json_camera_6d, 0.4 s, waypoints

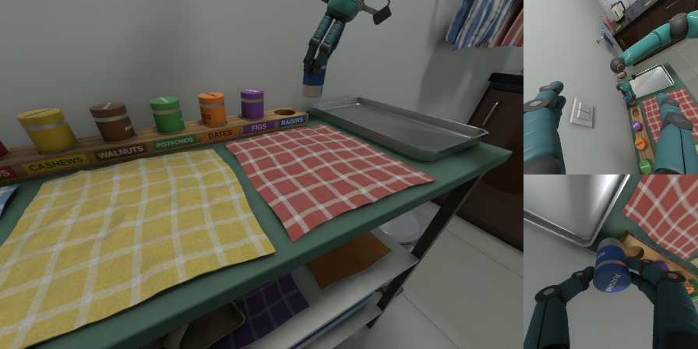R 124 -244 455, -30 69 66, -48 49 -73, 40, tips 0 -29 145, 12 28 146, -12 29 146. L -18 -441 79, 67 2 74, 27 92 -27, 126, tips 0 75 145, 12 -74 147, -12 -74 147. Base. Head -26 34. Camera 176, 0 -83 -55
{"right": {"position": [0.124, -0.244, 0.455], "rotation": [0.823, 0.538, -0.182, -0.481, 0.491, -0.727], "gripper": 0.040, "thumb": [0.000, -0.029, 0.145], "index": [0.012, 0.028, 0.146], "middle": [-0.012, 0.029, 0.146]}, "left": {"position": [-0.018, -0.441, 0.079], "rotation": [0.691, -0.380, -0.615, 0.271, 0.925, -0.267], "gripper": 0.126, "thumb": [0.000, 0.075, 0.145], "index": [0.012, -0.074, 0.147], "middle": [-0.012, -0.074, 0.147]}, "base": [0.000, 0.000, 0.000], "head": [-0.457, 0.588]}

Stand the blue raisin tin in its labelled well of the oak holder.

{"right": {"position": [0.070, -0.226, 0.438], "rotation": [0.856, 0.500, -0.130, -0.412, 0.509, -0.756], "gripper": 0.025, "thumb": [0.000, -0.013, 0.140], "index": [0.012, 0.017, 0.143], "middle": [-0.012, 0.016, 0.143]}, "left": {"position": [-0.018, -0.441, 0.079], "rotation": [0.691, -0.381, -0.615, 0.272, 0.925, -0.267], "gripper": 0.126, "thumb": [0.000, 0.075, 0.145], "index": [0.012, -0.074, 0.147], "middle": [-0.012, -0.074, 0.147]}, "base": [0.000, 0.000, 0.000], "head": [-0.457, 0.588]}
